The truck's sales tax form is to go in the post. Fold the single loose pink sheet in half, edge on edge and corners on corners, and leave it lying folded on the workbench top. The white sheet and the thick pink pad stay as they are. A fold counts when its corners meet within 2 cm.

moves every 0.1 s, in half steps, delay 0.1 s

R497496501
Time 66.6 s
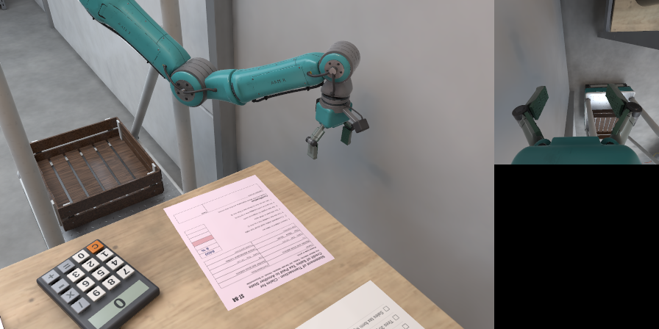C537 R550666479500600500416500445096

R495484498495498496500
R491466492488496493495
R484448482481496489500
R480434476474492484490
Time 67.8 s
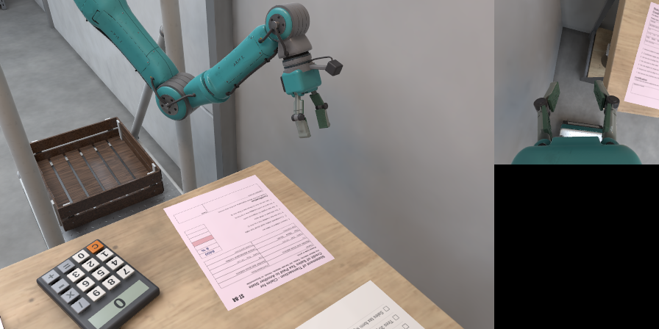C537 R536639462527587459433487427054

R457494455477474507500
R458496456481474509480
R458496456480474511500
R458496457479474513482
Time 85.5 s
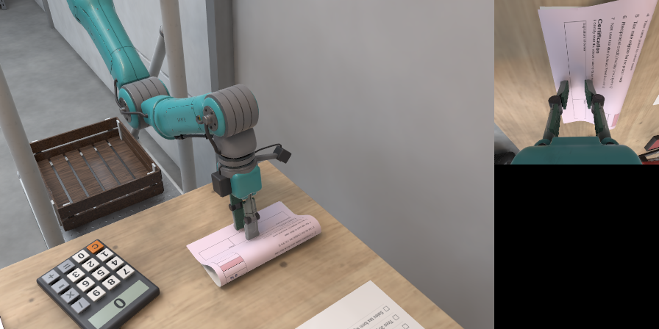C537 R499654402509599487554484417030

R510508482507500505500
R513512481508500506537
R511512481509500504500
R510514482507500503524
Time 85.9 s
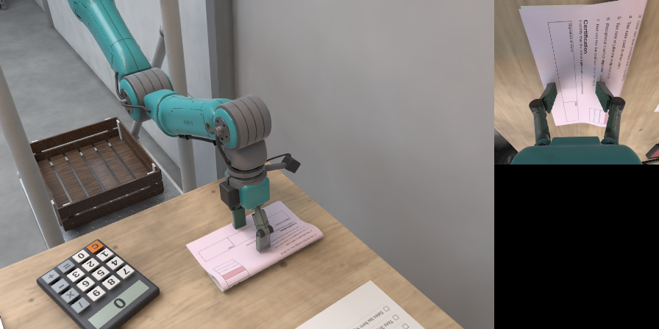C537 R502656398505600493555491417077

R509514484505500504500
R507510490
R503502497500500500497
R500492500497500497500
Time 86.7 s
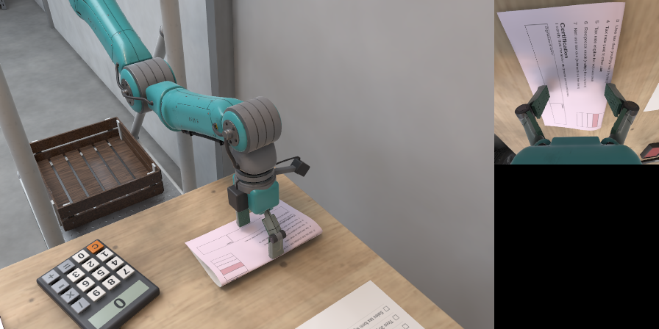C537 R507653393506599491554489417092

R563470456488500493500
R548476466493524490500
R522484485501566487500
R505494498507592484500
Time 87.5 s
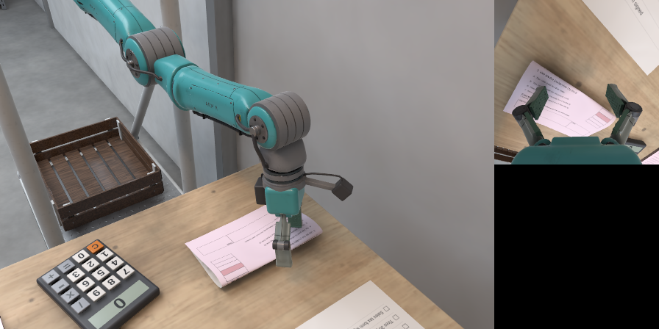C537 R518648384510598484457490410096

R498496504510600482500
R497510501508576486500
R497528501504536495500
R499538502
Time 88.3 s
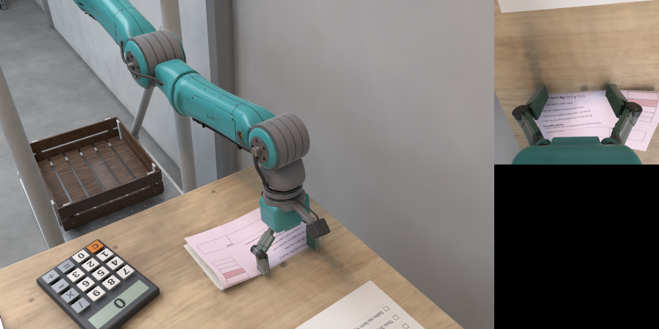C537 R518658385510598484416500446096

hold
R498494504
R498478504
R485466494
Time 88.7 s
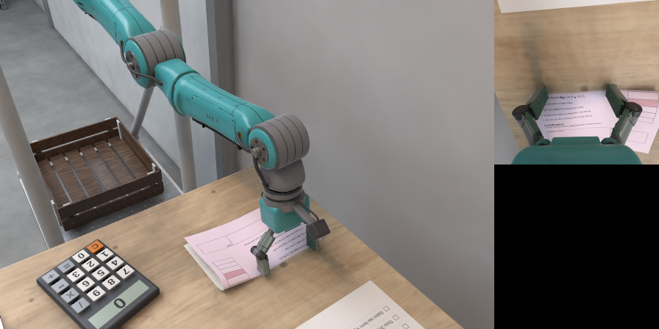C537 R519657385510598484416500446096

R461468479
R447486470
R449506471
R461520479
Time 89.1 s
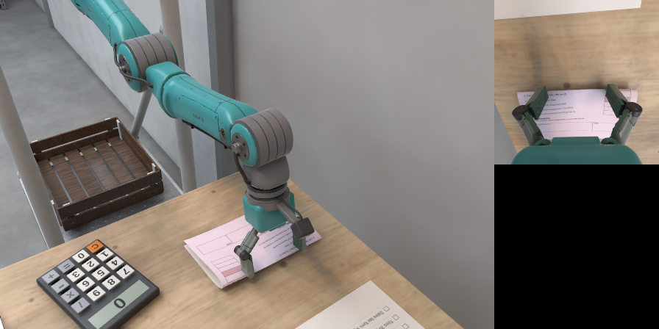C537 R510653379510598484416500446096

R482528492
R496524500
hold
hold
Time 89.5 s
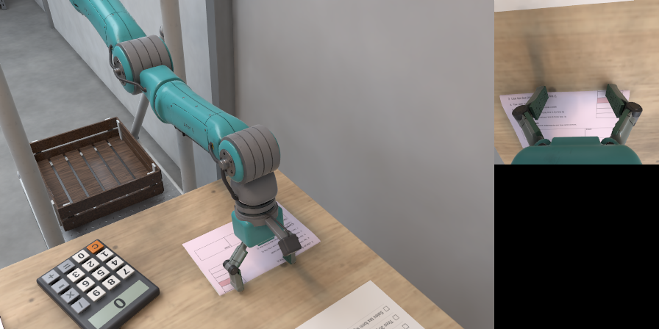C537 R507658377510598484416500446096

hold
hold
R497486503
R497464503
R496434509497500497500
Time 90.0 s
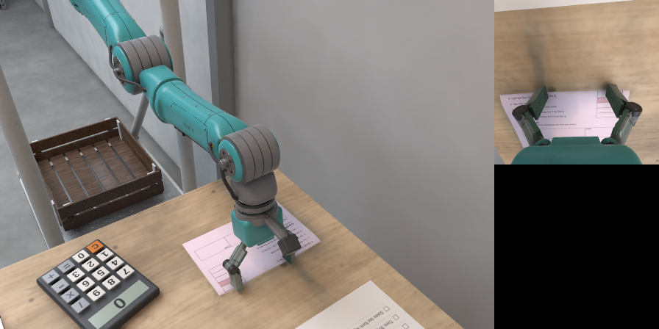C537 R507656377510598484416500446096

R490418518495500496500
R482428527492500494500
R477440538488500493500
R470450548486500492500
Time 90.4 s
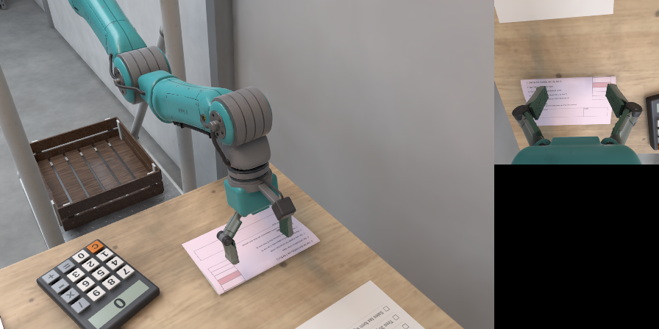C537 R504641381514597479416500446096

R464454558482500490500
R458460567480500487500
R454468574478500486500
R454476569480500487500
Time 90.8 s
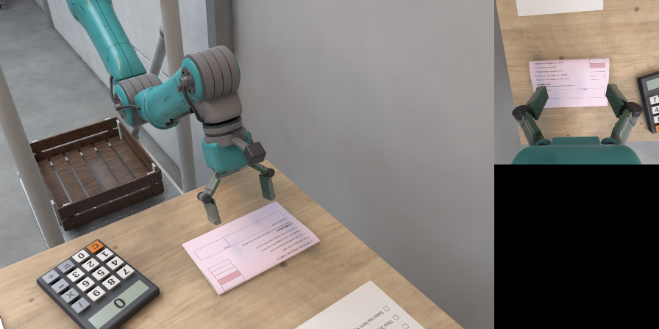C537 R497632393522592467416500446096

R461482559483500488500
R472488544488500493500
R486494522493500497500
R495498507498500499500
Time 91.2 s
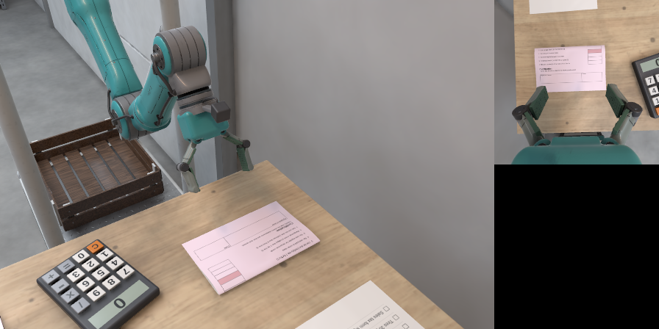C537 R489629406530584454416500446096

hold
hold
hold
hold
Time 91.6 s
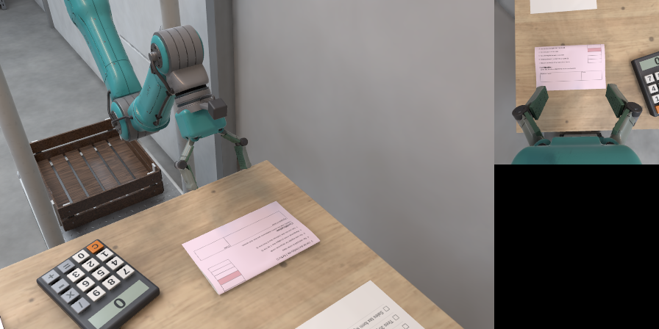C537 R488629406530584454416500446096

hold
hold
hold
hold
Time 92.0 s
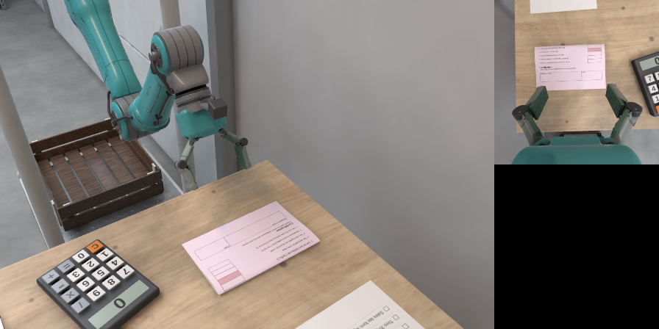C537 R488629406530584454416500446096

hold
hold
hold
hold
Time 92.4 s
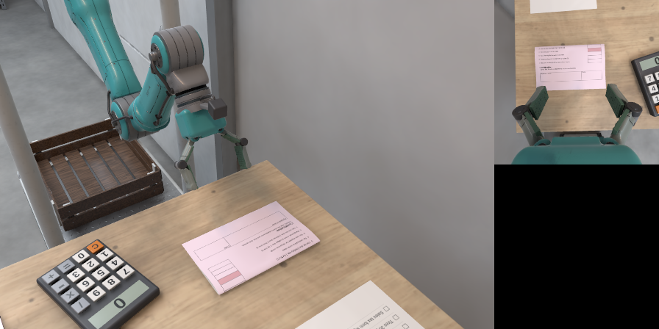C537 R488629406530584454416500446096

done
